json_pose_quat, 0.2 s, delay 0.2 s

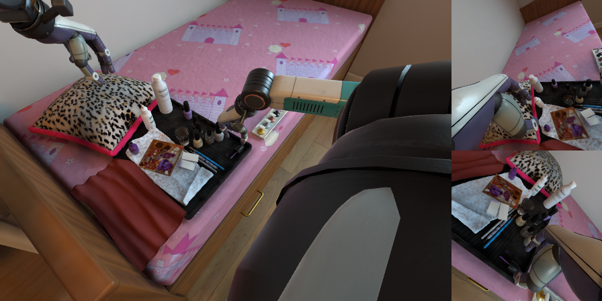R 360 -422 88, -23 -7 -97, 97 1 -23, 25, tips 15 17 122, 15 78 123, 6 36 87, -9 32 78, -19 32 70. L 603 -230 323, -19 -2 -98, -60 79 10, 36, tips 15 -22 122, 24 -73 123, 6 -73 123, -9 -31 78, -18 -32 70. Camera 117 -58 615, 36 -47 -81, -79 -61 0
{"right": {"position": [0.360, -0.422, 0.088], "rotation": [0.056, -0.696, -0.708, 0.106], "gripper": 0.025, "thumb": [0.015, 0.017, 0.122], "index": [0.015, 0.078, 0.123], "middle": [0.006, 0.036, 0.087], "ring": [-0.009, 0.032, 0.078], "little": [-0.019, 0.032, 0.070]}, "left": {"position": [0.603, -0.230, 0.323], "rotation": [0.091, 0.320, -0.943, -0.022], "gripper": 0.036, "thumb": [0.015, -0.022, 0.122], "index": [0.024, -0.073, 0.123], "middle": [0.006, -0.073, 0.123], "ring": [-0.009, -0.031, 0.078], "little": [-0.018, -0.032, 0.070]}}

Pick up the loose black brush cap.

{"right": {"position": [0.347, -0.428, 0.051], "rotation": [0.055, -0.706, -0.699, 0.102], "gripper": 0.017, "thumb": [0.016, 0.025, 0.120], "index": [0.016, 0.069, 0.122], "middle": [0.006, 0.036, 0.086], "ring": [-0.009, 0.031, 0.077], "little": [-0.018, 0.032, 0.070]}, "left": {"index": [0.024, -0.072, 0.123], "ring": [-0.009, -0.031, 0.077], "little": [-0.018, -0.032, 0.071]}}
